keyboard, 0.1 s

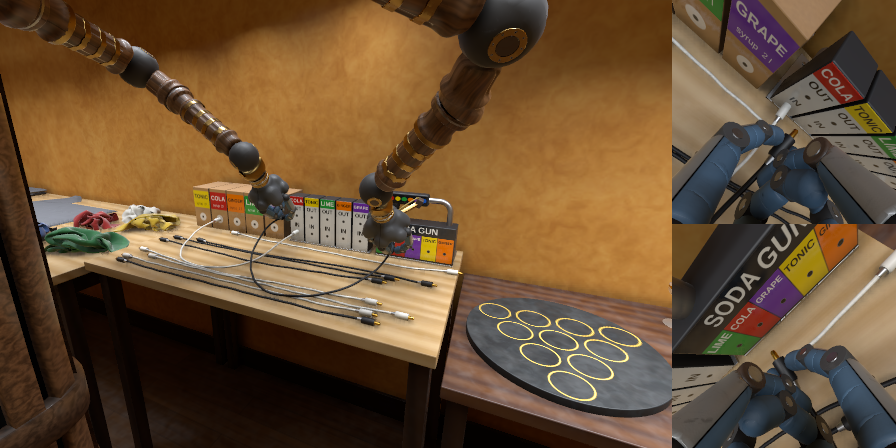R 173 364 961, 27 75 60, -31 66 -69, 0, tips 0 23 141, 14 0 177, 0 -24 103, -15 0 177. L -176 304 1117, 27 75 60, 32 -66 68, 0, tips 0 -22 142, 14 1 178, 0 24 106, -15 -4 177. Base. Camera 429, 0 29 96, 100 -1 0

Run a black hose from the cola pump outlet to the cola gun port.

R> d4 f4 w9 L> d4 f4 w9
